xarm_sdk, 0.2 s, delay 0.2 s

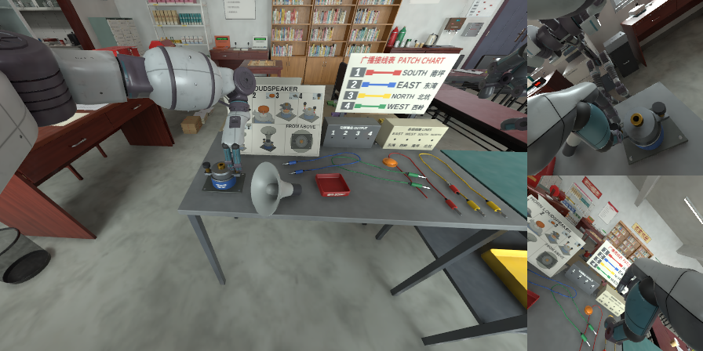R 662 -395 1144, 40 -13 -91, 91 12 39, 40, tips 22 17 145, 22 99 147, 9 54 93. L 725 180 898, 0 1 -100, 99 15 0, 14, tips 22 -40 153, 30 -75 154, 5 -75 153. Base. Camera 253 12 1273, 74 11 -66, 14 -99 0
right.set_servo_cartesian([662.1, -395.1, 1143.7, 156.8, 9.6, 93.4])
right.set_gripper_position(283)
right.move_thumb(22.3, 16.7, 145.1)
right.move_index(21.9, 99.2, 146.6)
right.move_middle(8.6, 54.3, 92.7)
left.set_servo_cartesian([725.2, 180.2, 898.3, 179.7, -0.7, 98.6])
left.set_gripper_position(103)
left.move_thumb(21.8, -40.1, 152.9)
left.move_index(29.7, -75.1, 153.9)
left.move_middle(5.2, -74.6, 153.5)
base.move(0.0, 0.0, 0.0)

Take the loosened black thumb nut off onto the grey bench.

right.set_servo_cartesian([661.3, -395.3, 1143.8, 156.8, 9.6, 93.4])
right.set_gripper_position(285)
right.move_thumb(21.3, 16.6, 145.1)
right.move_index(21.4, 99.3, 146.0)
right.move_middle(8.6, 54.0, 93.5)
left.set_servo_cartesian([721.0, 179.4, 899.2, 179.8, 0.0, 148.3])
left.set_gripper_position(4)
left.move_thumb(26.5, -78.1, 136.2)
left.move_index(28.7, -51.4, 144.0)
left.move_middle(6.2, -63.7, 148.7)
base.move(0.0, -0.2, 0.0)
